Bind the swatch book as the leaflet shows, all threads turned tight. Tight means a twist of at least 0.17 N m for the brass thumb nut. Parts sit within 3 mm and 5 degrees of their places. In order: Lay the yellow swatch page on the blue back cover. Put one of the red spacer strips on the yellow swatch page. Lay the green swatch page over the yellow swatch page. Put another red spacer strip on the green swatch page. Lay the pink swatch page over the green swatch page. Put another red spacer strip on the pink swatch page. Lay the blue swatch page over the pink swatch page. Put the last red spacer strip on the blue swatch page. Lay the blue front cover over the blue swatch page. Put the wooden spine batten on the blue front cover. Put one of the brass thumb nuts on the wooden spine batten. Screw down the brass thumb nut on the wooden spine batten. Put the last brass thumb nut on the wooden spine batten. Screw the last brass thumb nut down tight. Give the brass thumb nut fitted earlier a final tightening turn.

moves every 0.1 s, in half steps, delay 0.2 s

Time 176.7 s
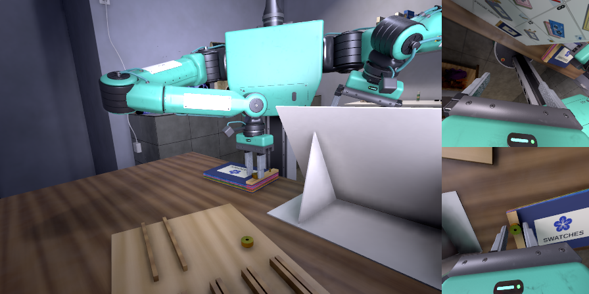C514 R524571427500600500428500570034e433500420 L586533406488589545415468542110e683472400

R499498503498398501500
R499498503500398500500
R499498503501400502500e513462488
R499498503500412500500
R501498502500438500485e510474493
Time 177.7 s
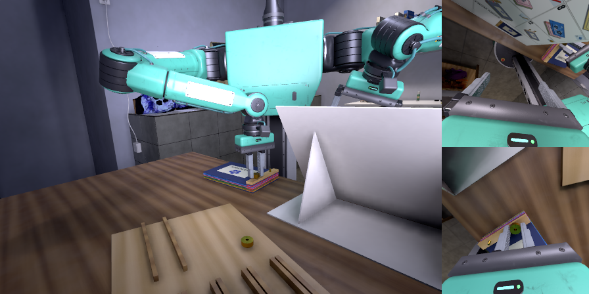C514 R524571427500600500405500469024e437486414 L587533406488589545415468541110e683472400

R499500503500600500500e490542514
R499502503499574498500
R499502503499548498500
R499502503500538500500
R499502503500536500500e495510504
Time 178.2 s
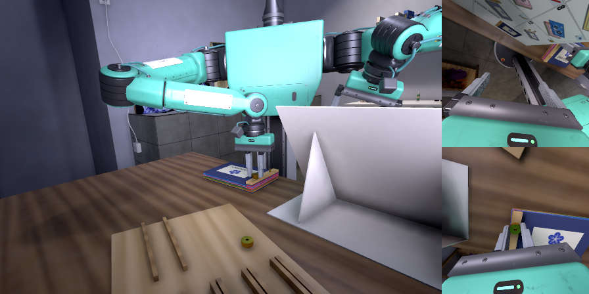C514 R524571427500600500413500550024e434496418 L587533406488589545415468541110e683472400

R499502503500534500500
R499502503500534500500
R499502503499544498500
R499502503499548498510
R499502503500510500500e496502501
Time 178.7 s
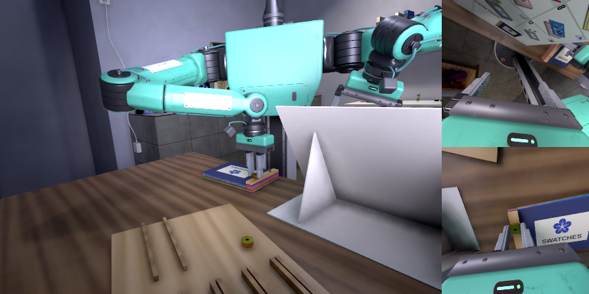C514 R524571427500600500436500577024e433500420 L587533406488589545415468541110e683472400

R499500503500462500500e502480493
R501496502500424500500
R501496504500406500500e507464487
R501496502500398500500
R499498503500396500500e510456486
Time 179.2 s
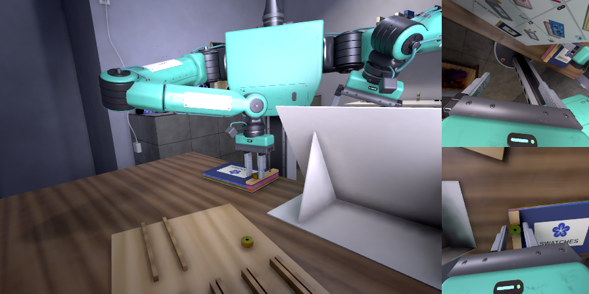C514 R524571427500600500413500549034e434496418 L586533406488589545415468541110e683472400

R499500503498396501500
R499498503498400501500e513458488
R499498503501414502500
R499498503501436502485
R499500503500488500500
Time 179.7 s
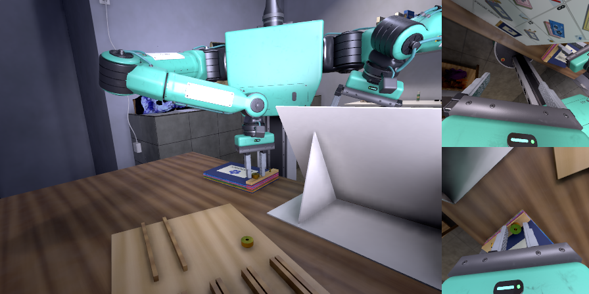C514 R524571427500600500408500461034e437485414 L586532406488589545415468542110e683472400

R498498501499538498500
R498500501499576498500e488526510
R498500501499596498500
R499500503500602500494
R499502503500604500500e487538512
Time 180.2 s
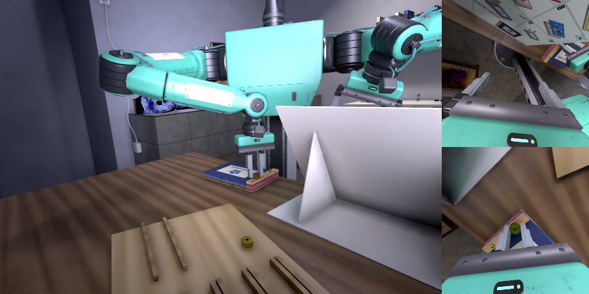C514 R524571427500600500401500487023e436488415 L586533406488589545415468541110e683472400

R499502503499604498500
R499502503499600498500
R499502503499586498500e488538516
R499502503501564497512
R499502503500514500500
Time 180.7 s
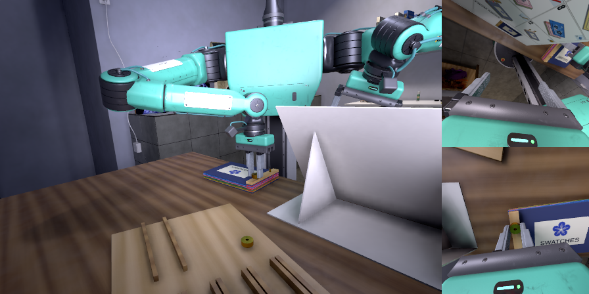C514 R524571427500600500430500571022e434498419 L587533406488589545415468541110e683472400

R499500503500462500500
R501496502500424500500e507466487
R499498503500406500500
R501498502500398500500e512454484
R499498503500396500500
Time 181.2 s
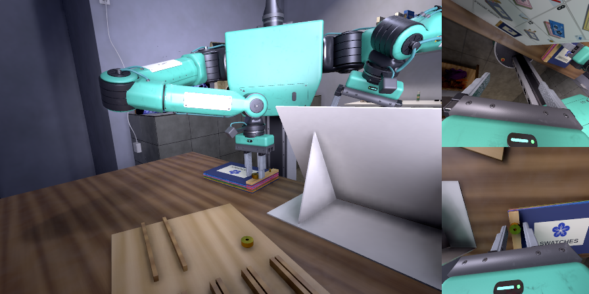C514 R524571427500600500413500549034e434496418 L586533406488589545415468541110e683472400

R499496503498396501500
R499498503498398501500e511460488
R501498502500414500500
R501498502501438502484
R499500503500488500500
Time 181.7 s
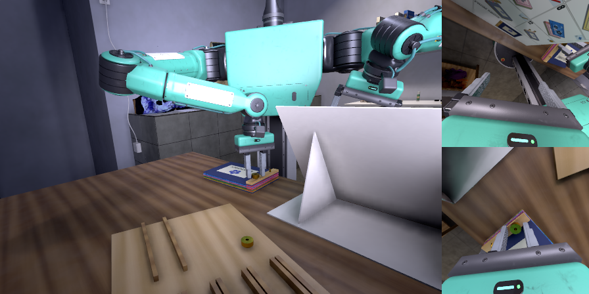C514 R524571427500600500408500461034e437486414 L586533406488589545415468542110e683472400

R499500503499538498500e494514506
R499500503499576498500
R498500501500594500493e489538512
R498500501502602499504
R499502503499604498500e486540515
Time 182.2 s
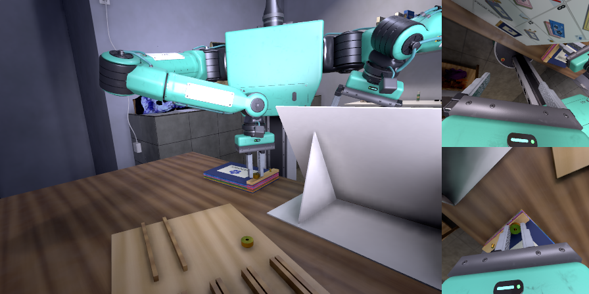C514 R524571427500600500401500486023e437488415 L586533406488589545415468541110e683472400

R497502503499604498500
R497502503499600498500
R497502503500588500500e488534514
R499502503500562500511
R499502503500514500500
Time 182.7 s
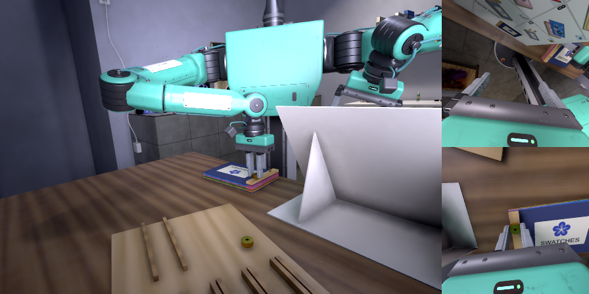C514 R524571427500600500435500576022e433500420 L587532406488589545415468541110e683472400

R499500503500462500500
R501496502500424500500e505466488
R501496502500406500500
R501496502500398500500e510454484
R499498503500398500500
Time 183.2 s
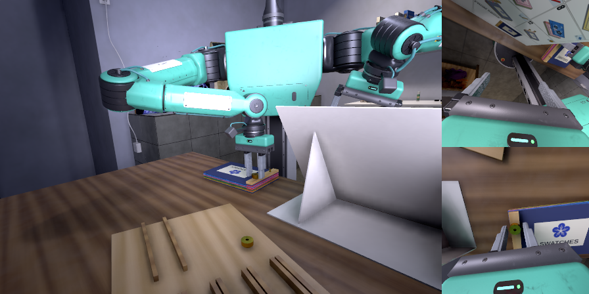C514 R524571427500600500417500556033e433498419 L586532406488589545415468542110e683472400

R499498503499396503500
R499498503499400503500e514458485
R501498502500414500500
R499498503500432500500
R499500503500462500500
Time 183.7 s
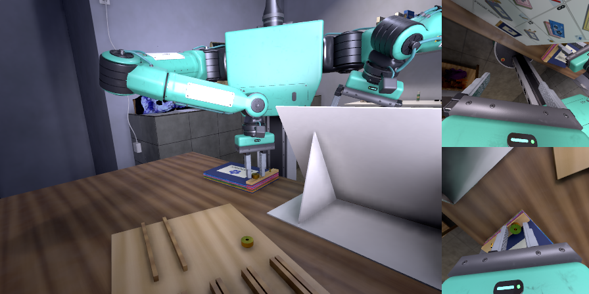C514 R524571427500600500405499468033e437487415 L586533406488589545415468542110e683472400

hold
R499498503500498500500
R499498503
hold
R501500502500506500485
R499500503500526500500
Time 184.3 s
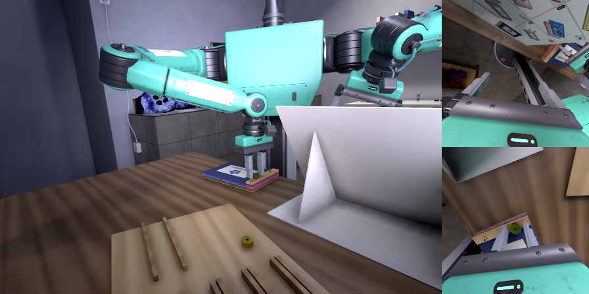C514 R524571427500600500416500446033e438484414 L586533406488589545415468542110e683472400

R499498503499552498500e492514507
R499500503499576498500
R498500501499594498493
R498500501500602500504e485540513
R499500503501600497500
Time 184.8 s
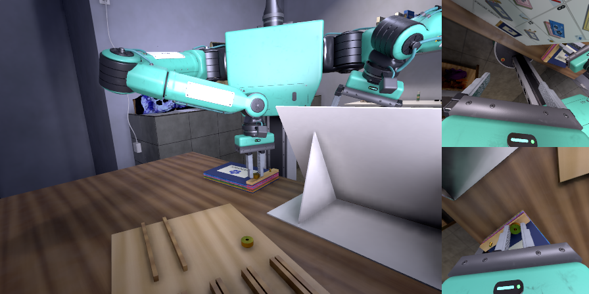C514 R524571427500600500402500478023e437487415 L587533406488589545415468541110e683472400

R499500503499576498500
R499502503500550500500
R499502503500536500500e499512504
R499502503500534500500
R499502503500534500500
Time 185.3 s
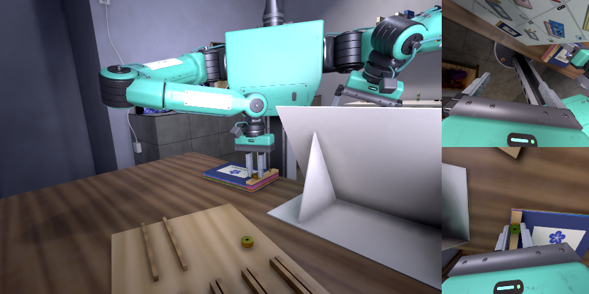C514 R524571427500600500415500553022e434497418 L586532406488589545415468541110e683472400

R499502503500536500500
R497502503499546498500
R497502503499546498512e497516509
R497500503500510500500
R499500503500462500500
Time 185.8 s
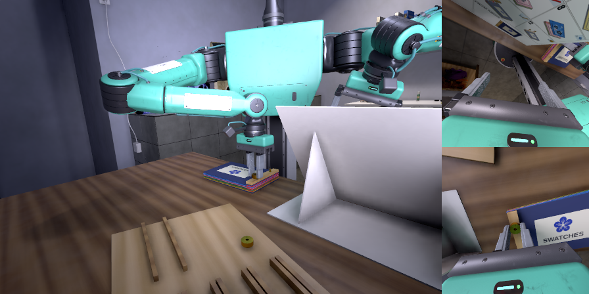C514 R524571427500600500436500577022e433501420 L587533406488589545415468541110e683472400

R501498502500424500500
R501498502500406500500e508458485
R501496502500398500500
R501496502501396502500
R499498503498396501500e510456486
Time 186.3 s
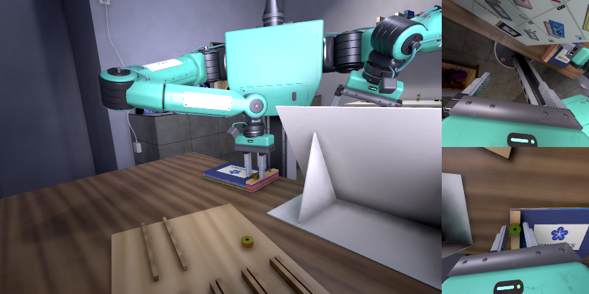C514 R524571427500600500408500540034e434494417 L586533406488589545415468542110e683472400

R499498503498400501500
R499498503500414500500
R499498503500438500484
R499500503500488500500
R499500503500538500500e495512504
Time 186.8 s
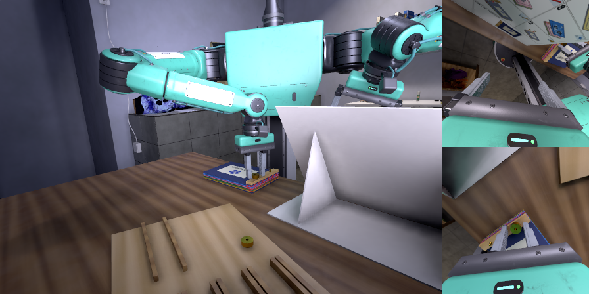C514 R524571427500600500410500456034e437485414 L587533406488589545415468542110e683472400

R499500503500574500500
R498500501500596500500e487538512
R498502501499602498494
R499502503499598498500e486538515
R499502503499576498500
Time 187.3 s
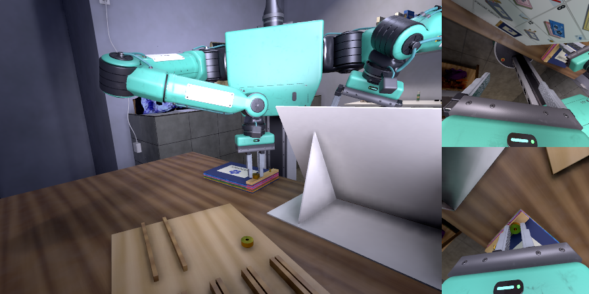C514 R524571427500600500400500506022e435492417 L587533406488589545415468541110e683472400

R499502503499552498500
R499502503500538500500
R499502503500534500500
R499502503500534500500e495510504
R499502503499536498500
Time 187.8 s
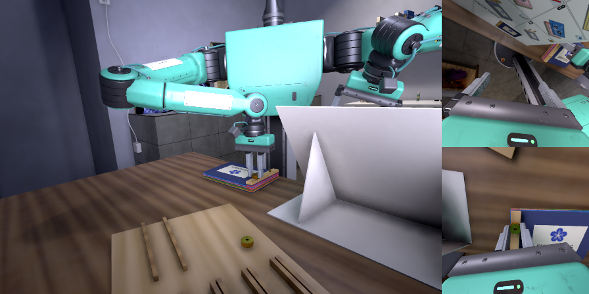C514 R524571427500600500419500558022e434498419 L586533406488589545415468541110e683472400

R499502503499544498500
R499502503502546499512
R497502503500510500500
R499500503500464500500e500480494
R501498502500426500500
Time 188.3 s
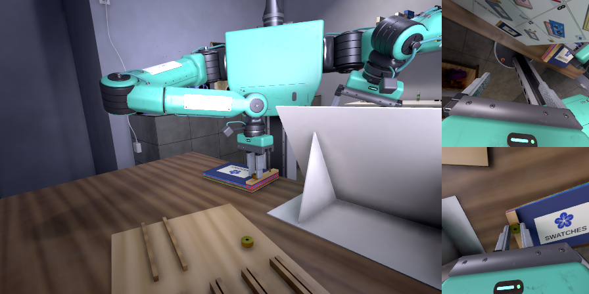C514 R524571427500600500443500582024e433501420 L586533406488589545415468541110e683472400

R501498502500404500500
R499498503500396500500e508458487
R499496503500398500500
R499498503500398500500e512454486
R499498503500398500500
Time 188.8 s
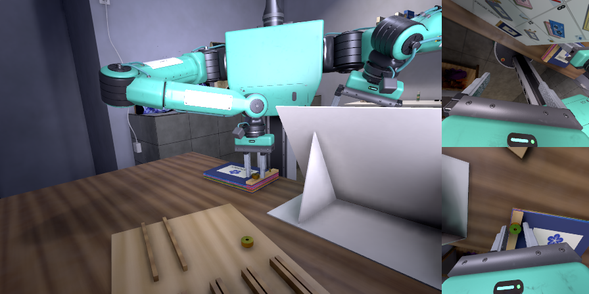C514 R524571427500600500405500531034e435494417 L586533406488589545415468542110e683472400

R501498502498414501500
R501498502498438501484
R499498503500486500500
R499500503500538500500e495512504
R499500503500576500500
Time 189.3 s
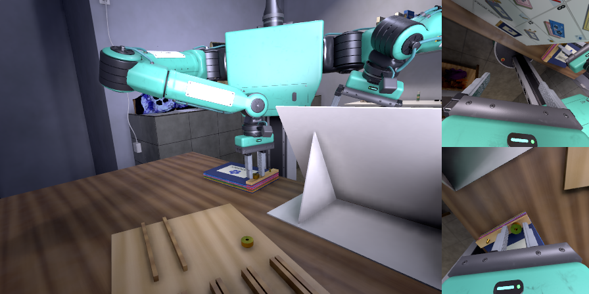C514 R524571427500600500413500451023e438485414 L586533406488589545415468542110e683472400

R498500501499594498493e485534513
R498500501499602498504
R499500503499602498500
R499502503499604498500e486542517
R499502503499598498500
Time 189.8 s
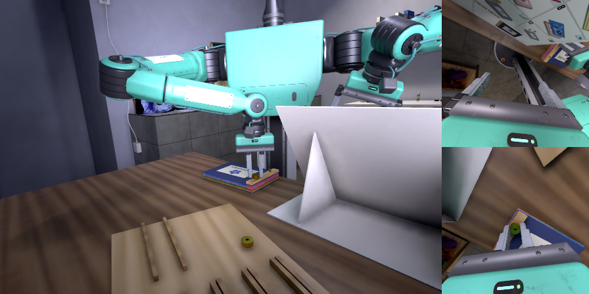C514 R524571427500600500403500524022e435494417 L586533406488589545415468541110e683472400

R499502503501570497500
R499502503501540497500
R497502503500524500500
R497502503500520500500
R497502503500520500500e499502503
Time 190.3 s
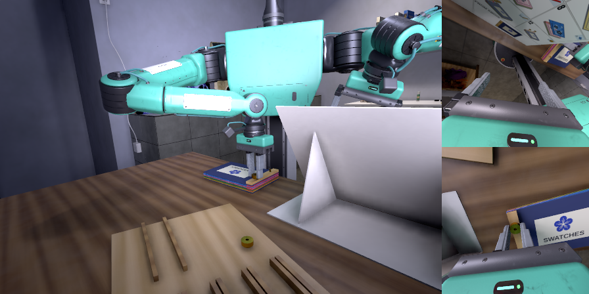C514 R524571427500600500437500578022e433501420 L586533406488589545415468541110e683472400

R497502503500514500512
R497502503500486500500
R499500503500452500500
R501496502498422501500
R501498502498404501500e512458484
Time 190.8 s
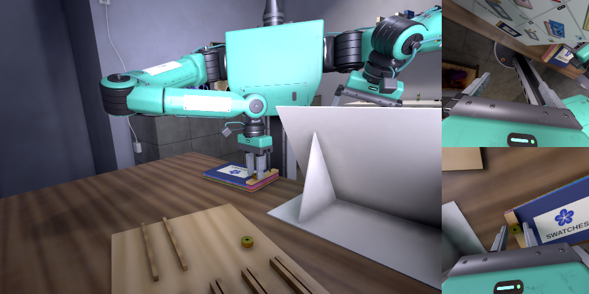C514 R523571427500600500439500579034e433500420 L586533406488589545415468541110e683472400

R501498502501398502500
R499496503501398502500
R499498503500398500500e511460488
R499498503500400500500
R501498502500412500500
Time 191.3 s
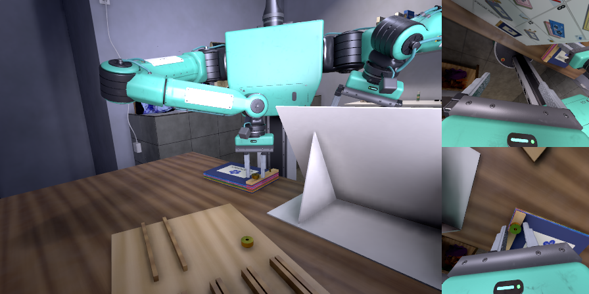C514 R524571427500600500400500503034e436490416 L587533406488588545415468542110e683472400

R499498503500436500484e506474494
R499500503500488500500
R499498503500538500500
R499500503499576498500e487528511
R499500503499596498500
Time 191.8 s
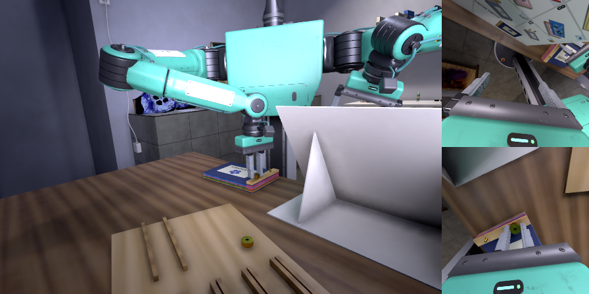C514 R524571427500600500410500457022e437486414 L587533406488589545415468542110e683472400

R499500503500602500494
R499500503500602500500e488542514
R499502503499602498500
R499502503499600498500e486538517
R499502503499588498500
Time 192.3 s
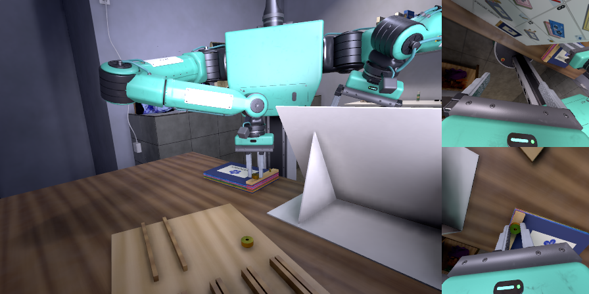C514 R524571427499600500409500542022e434497418 L586532406488589545415468542110e683472400

R499502503501568497500
R499502503501538497500
R499502503500514500500
hold
hold
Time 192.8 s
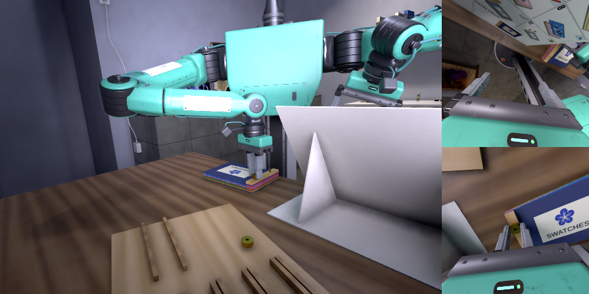C514 R524571427500600500449500586022e433503421 L586533406488589545415468541110e683472400

R499498503500500500500
hold
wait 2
R499500503500472500512
R499500503500444500500
R499500503500422500500e505466488
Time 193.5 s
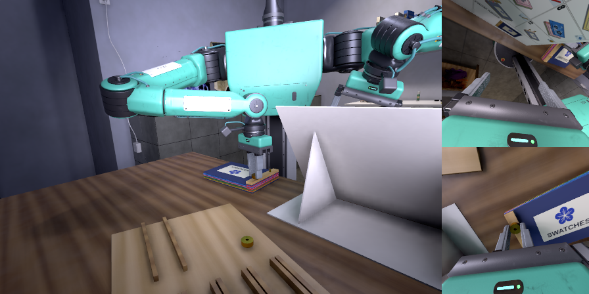C514 R524571427500600500443500582033e433502420 L586533406488589545415468542110e683472400

R499498503500406500500
R501496502498398501500
R499498503498396501500e512458486
R499498503501396502500
R499498503501398502500
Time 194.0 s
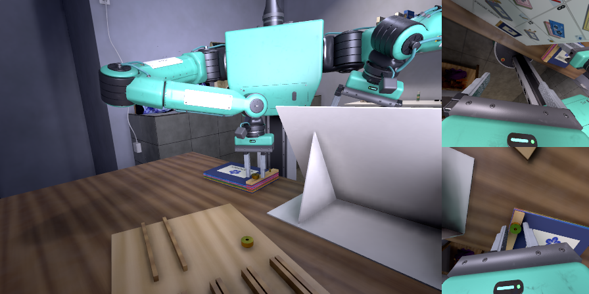C514 R524571427500600500401500513034e435493417 L586533406488589545415468541110e683472400

R501498502500414500500e511462488
R499498503500438500484
R499498503500488500500
R499500503500538500500
R499500503499574498500
